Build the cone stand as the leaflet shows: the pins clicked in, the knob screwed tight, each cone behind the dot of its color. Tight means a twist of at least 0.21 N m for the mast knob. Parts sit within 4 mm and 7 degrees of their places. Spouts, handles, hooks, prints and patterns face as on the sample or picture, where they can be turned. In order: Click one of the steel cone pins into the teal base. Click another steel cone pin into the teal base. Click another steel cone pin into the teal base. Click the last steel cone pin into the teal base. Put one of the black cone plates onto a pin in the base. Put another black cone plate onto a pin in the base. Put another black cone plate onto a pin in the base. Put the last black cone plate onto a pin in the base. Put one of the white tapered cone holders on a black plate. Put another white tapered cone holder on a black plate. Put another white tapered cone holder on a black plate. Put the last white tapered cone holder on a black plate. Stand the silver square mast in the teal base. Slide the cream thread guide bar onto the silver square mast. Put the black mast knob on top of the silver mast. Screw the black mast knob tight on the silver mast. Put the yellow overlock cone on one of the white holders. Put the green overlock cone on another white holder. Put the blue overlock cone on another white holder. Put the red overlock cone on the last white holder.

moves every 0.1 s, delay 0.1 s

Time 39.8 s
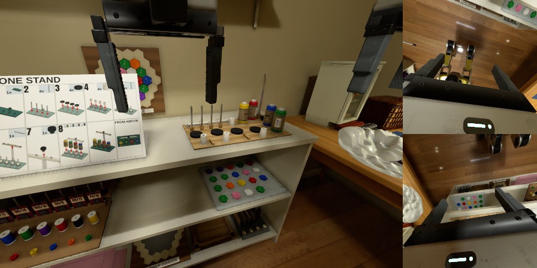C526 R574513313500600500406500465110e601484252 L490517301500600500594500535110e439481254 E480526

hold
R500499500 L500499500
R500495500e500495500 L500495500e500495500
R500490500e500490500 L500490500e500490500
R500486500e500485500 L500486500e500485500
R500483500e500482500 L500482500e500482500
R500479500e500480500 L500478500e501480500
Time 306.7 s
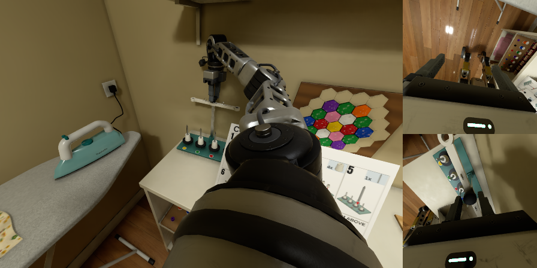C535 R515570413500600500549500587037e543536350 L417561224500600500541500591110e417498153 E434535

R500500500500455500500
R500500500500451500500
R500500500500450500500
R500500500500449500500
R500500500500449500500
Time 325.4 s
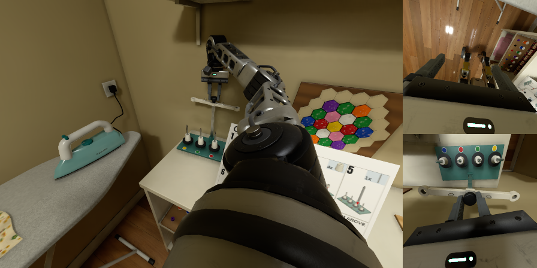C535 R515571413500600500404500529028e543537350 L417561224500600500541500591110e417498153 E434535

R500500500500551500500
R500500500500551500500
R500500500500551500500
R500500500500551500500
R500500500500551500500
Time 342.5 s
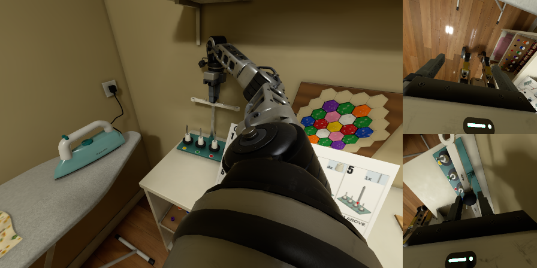C535 R515571413500600500561500579038e543538350 L417561224500600500541500591110e417498153 E434535

hold
R500500500500497500500
R500500500500485500500
R500500500500471500500
R500500500500460500500
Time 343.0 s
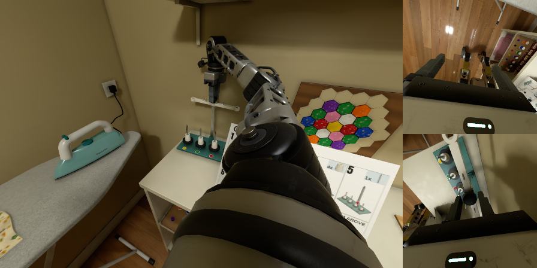C535 R515571413500600500541500591037e543538350 L417561224500600500541500591110e417498153 E434535

R500500500500453500500
R500500500500450500500
R500500500500450500500
R500500500500450500500
R500500500500450500500
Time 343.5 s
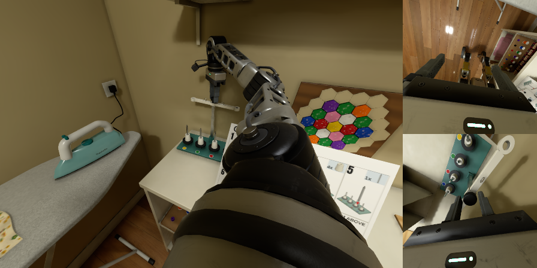C535 R515571413500600500460500592037e543538350 L417561224500600500541500591110e417498153 E434535

R500500500500449500500
R501500500500449500500
R501500500500450500500
R500500500500452500500
R500500500500458500500
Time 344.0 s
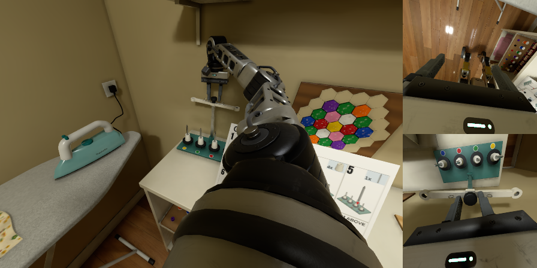C535 R515571413500600500401500511037e543537350 L417561224500600500541500591110e417498153 E434535

R500500500500468500500
R500500500500482500500
hold
hold
R500500500500500500463
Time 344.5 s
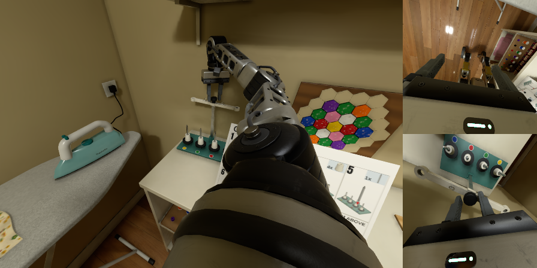C535 R515571413500600500402500480037e543537350 L417561224500600500541500591110e417498153 E434535

hold
hold
hold
R500500500500503500500
R500500500500516500500
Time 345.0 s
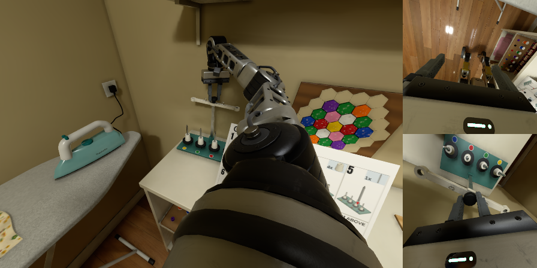C535 R515571413500600500402500482028e543537350 L417561224500600500541500591110e417498153 E434535

R500501500500530500500
R500501500500542500500
R500501500500549500500
R500502500500551500500
R500502500500550500500
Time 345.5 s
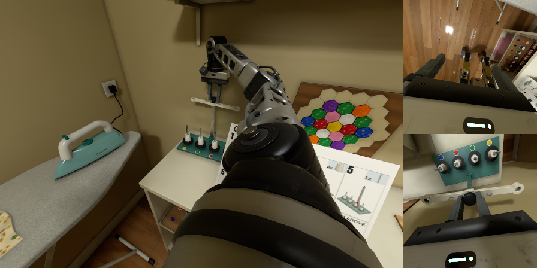C535 R515571413500600500413500549028e543537350 L417561224500600500541500591110e417498153 E434535

R500502501500545500500
R500502501500538500500
R500502500500528500500
R500502500500518500500
R500502501500511500500
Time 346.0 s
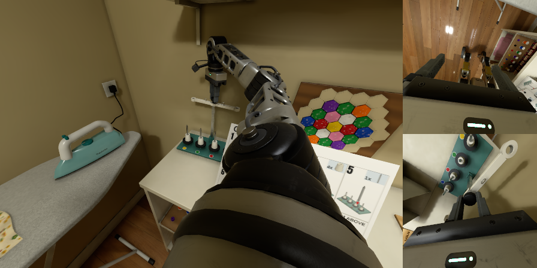C535 R515572413499600500467499594028e544537350 L417561224500600500541500591110e417498153 E434535

R500500500500497500500
hold
hold
hold
hold
R500500500500506500500
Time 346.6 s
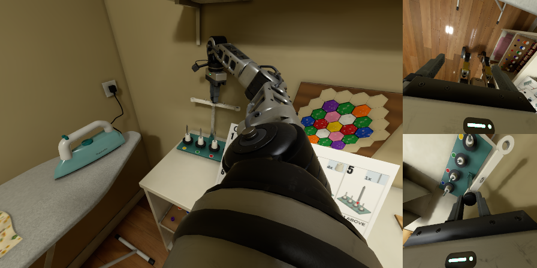C535 R515571413499600500465499594028e544537350 L417561224500600500541500591110e417498153 E434535

R500500500500511500500
R500500500500513500500
R500500500500513500500
R500500500500508500500
hold
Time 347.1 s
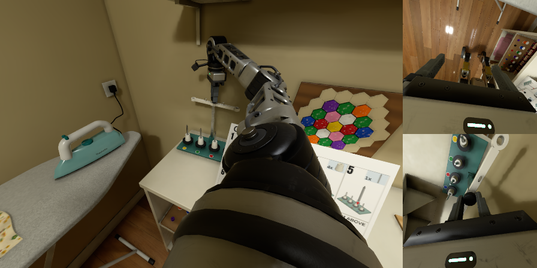C535 R515571413500600500483499598028e544537350 L417561224500600500541500591110e417498153 E434535

hold
R500500500500507500500
R500500500500513500500
R500500500500514500500
R500500500500514500500
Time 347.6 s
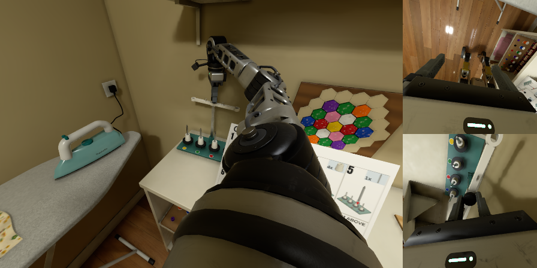C535 R515571413500600500497500600028e544537350 L417561224500600500541500591110e417498153 E434535

R501500500500511500500
R501500500500508500500
R501500500500506500500
R500500500500500500500
hold
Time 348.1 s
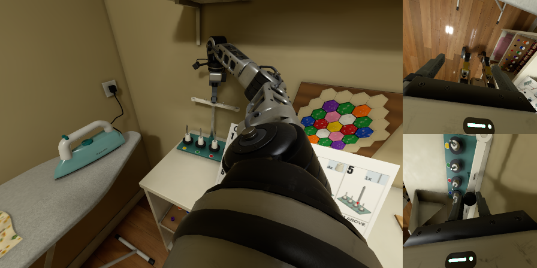C535 R515571413500600500507500600028e544537350 L417561224500600500541500591110e417498153 E434535

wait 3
R500500500500501500500
R500500500500506500500
R500500500500511500500
R500500500500513500500
R500500500500513500500
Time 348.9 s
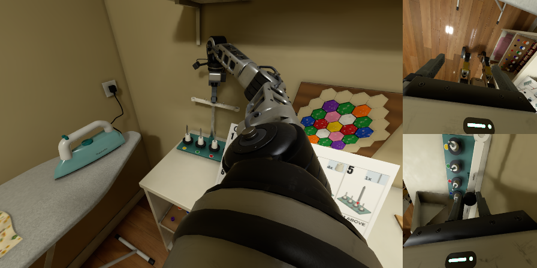C535 R515571413500600501514500599028e543537350 L417561224500600500541500591110e417498153 E434535

R501500500500509500500
hold
hold
R500500500500497500500
R500500499500493500500
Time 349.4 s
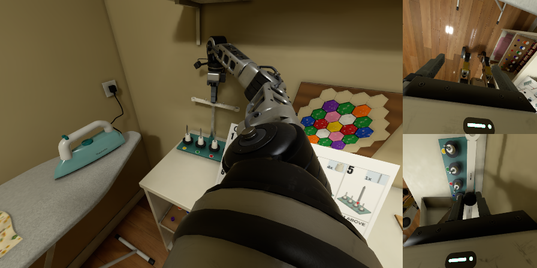C535 R515571413499600501525500597028e544537350 L417561224500600500541500591110e417498153 E434535

hold
R500500500500498500512
hold
hold
hold
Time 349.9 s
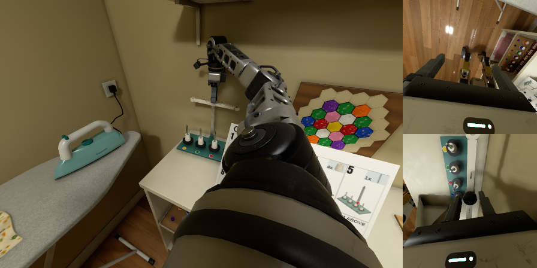C535 R515571413499600501518499598040e544537350 L417561224500600500541500591110e417498153 E434535

R500498500
R500490500
R500482498
R498478494500503502500
R496480489501507504525
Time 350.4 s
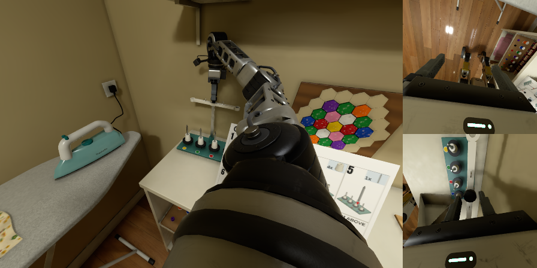C535 R515566412499600501519500598040e542537350 L417561224500600500541500591110e417498153 E434535

R495487484502510506500
R494495480503512508500e542468482
R493498478503512509500e539468478
R493500478502512509500e532475478
R494501482502511507500
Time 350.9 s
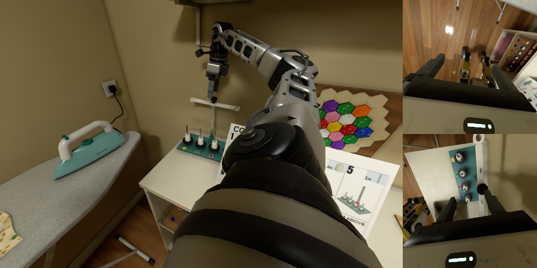C535 R512561403487599507538498592065e561523341 L417561224500600500541500591110e417497153 E434535

R496501488501508506500
R498501493501504504500
hold
hold
hold
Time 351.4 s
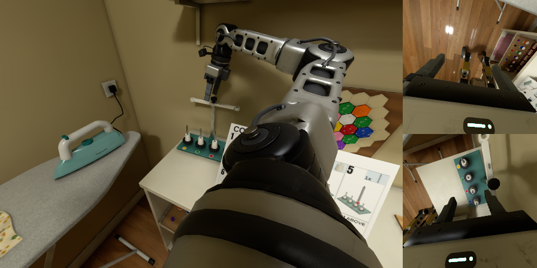C535 R510561398481597511547500588065e566521337 L417561224500600500541500591110e417498153 E434535

hold
B500500499
B497500494
B492500486
B486500476
B481501466
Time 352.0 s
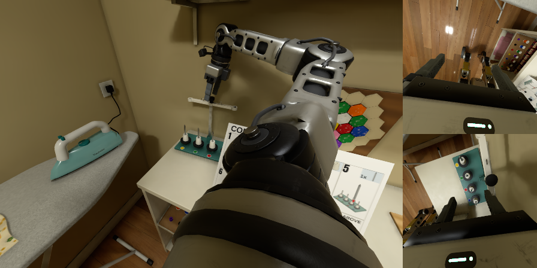C536 R510561398481598511547500588065e568521336 L418561224500600500541500591110e418498153 E434535

R502499500 B477501457
B473501449
R502500500500501500500 L501500501 B469502442
B465502436
B462502430
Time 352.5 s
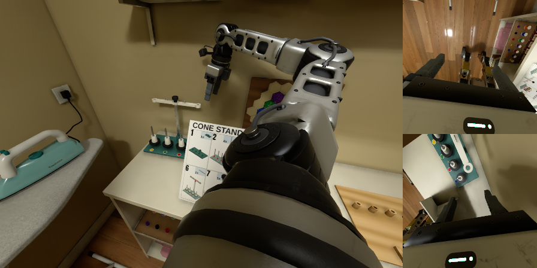C536 R511562398481598511548500588065e571521334 L418561224500600500541500591110e417497154 E434535

B460503426
L500500500 B459503424
R500499499 B458503422
B458503421
B458503422
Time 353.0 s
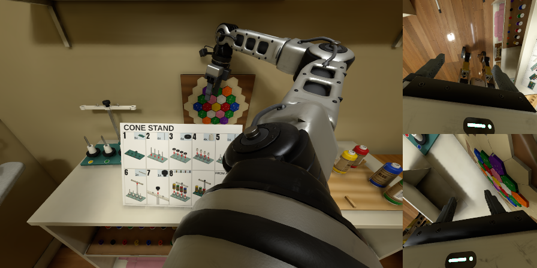C536 R511561398481598511548500588065e571521334 L417561225500600500541500591110e417497155 E434535

B459503425
B461503428
B464503432
B467502437
B470501444
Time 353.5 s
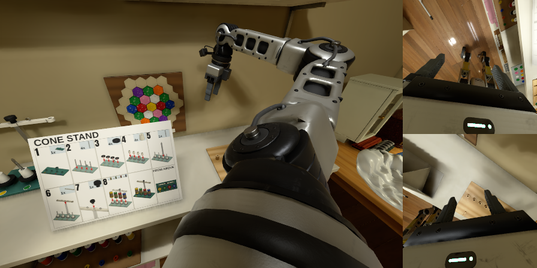C535 R511561398481597511548500588065e570521334 L417561225500600500541500591110e417497155 E434535

B474501452
R499500500 B478501460
L499500499 B483501468
R498500500 B488500478
B493500488
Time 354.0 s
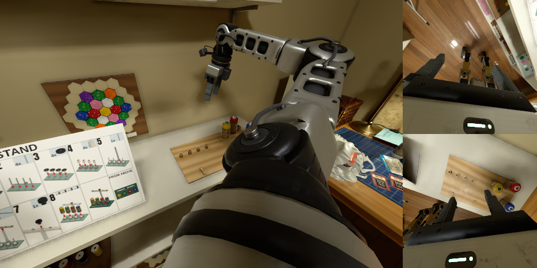C535 R510561398481597511548500588065e566521336 L417561224500600500541500591110e417497153 E434535

R498501500
hold
L499500499
hold
R500500500500499500500
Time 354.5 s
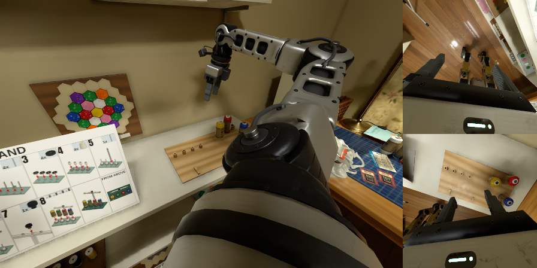C535 R510561398481598511548500588065e566521337 L417561224500600500541500591110e417498153 E434535

R500500500
hold
hold
R503507506501502501500
R507515512501504503500
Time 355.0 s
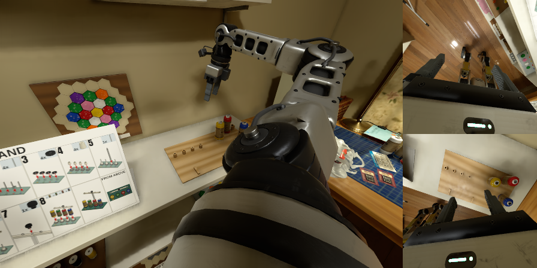C535 R511563399480597512548499588065e566521337 L417561224500600500541500591110e417498153 E434535

R511524520502507504500
R515531527504509505500
R517535530504510506500
R517536531504510506500
R517538530505510506500
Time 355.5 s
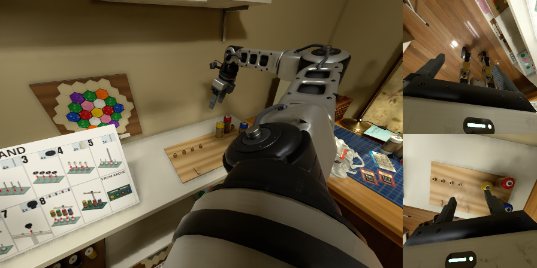C535 R518578412474595519561500579065e566523337 L417561224500600500541500591110e417498153 E434535

R516540528505509505500
R513539522504507503500
R508537515503505502500
R504529508502503501500
R502519503
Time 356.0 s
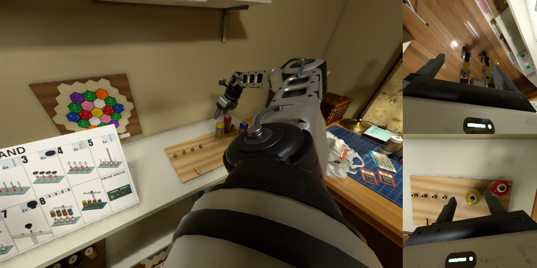C535 R524599424471591530571500571065e562529341 L417561224500600500541500591110e417498152 E434535

R501509500
R500502500
hold
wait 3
R500507500
R500515499
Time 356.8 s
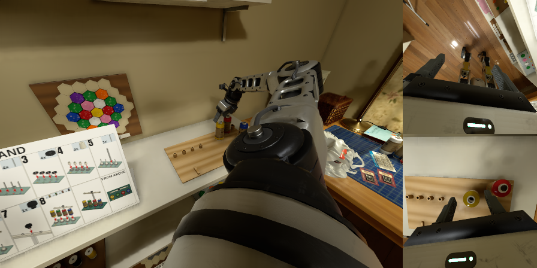C535 R525602424471591530571500570065e560530342 L417561224500600500541500591110e417498153 E434535

R500521499
R500524500
R500522501
R500519500
R500514500
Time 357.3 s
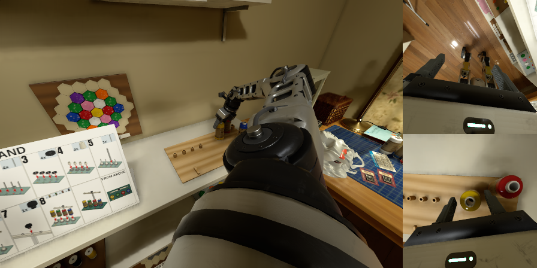C535 R524613424471591530571500570065e557533344 L417561224500600500541500591110e417498153 E434535

R500509500
hold
hold
R500500500500500501478
hold
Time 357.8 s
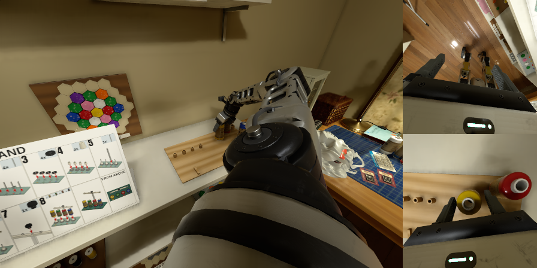C535 R525617424471591530571500570065e556534345 L417561224500600500541500591110e417498153 E434535

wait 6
R499500500
hold
hold
hold
R499491498
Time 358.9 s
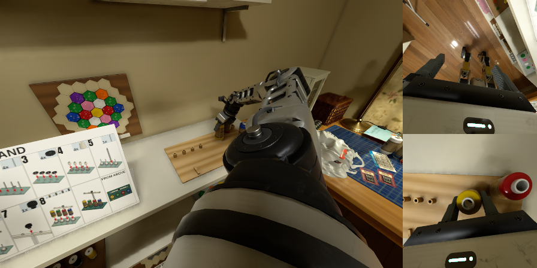C535 R524617424470591530571500570047e555535345 L417561224500600500541500591110e417498153 E434535

R497482495
R493474487500501500500e518487489
R486468478e523483484
R481466471500501500500
R479469467500501500500
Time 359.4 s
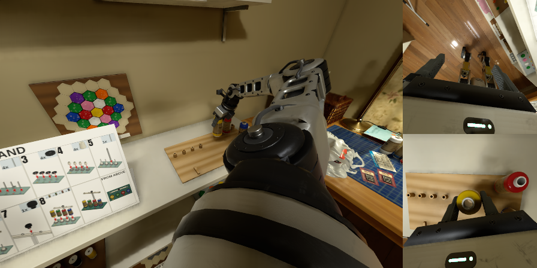C535 R519603415471591531572500569047e565526338 L417561224500600500541500591110e417498153 E434535

R478471465
R478471465499501500500
R478471465
R478471466500501501500
R480474469500501501500e507490489
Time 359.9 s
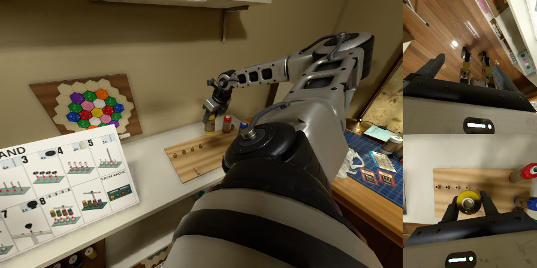C535 R507587396472590532573499568047e571514330 L417561224500600500541500591110e417498153 E434535

R483478473e505494492
R487483481499501500500
R492489488
R496495494
R499499498
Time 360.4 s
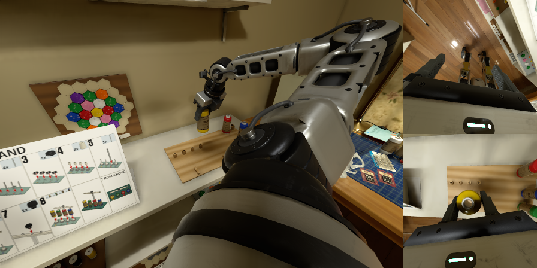C535 R501579386472591532574499567047e573512327 L417561224500600500541500591110e417498153 E434535

hold
hold
hold
B503500505
B508500513
B513500523
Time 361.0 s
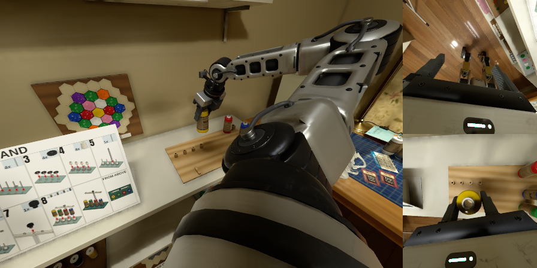C535 R500579386472591531574500567047e573512327 L417561224500600500541500591110e417498153 E434535

R497500500 B519501532
B524501541
L499500499 B528501549
B532501556
R499500500 B536502562
